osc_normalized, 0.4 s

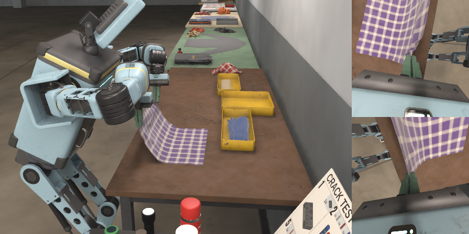R 323 -130 162, 3 1 -100, 100 0 3, 2. L 333 193 147, 3 -50 -87, -100 0 -4, 2. Base. Camera 633 -1402 701, -12 92 -37, 99 12 -1

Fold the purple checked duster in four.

[0.038, -0.001, -0.001, -0.002, 0.013, 0.000, 1.00, 0.032, -0.003, -0.001, 0.000, 0.000, 0.000, 1.00, 0.000, 0.000, 0.000]
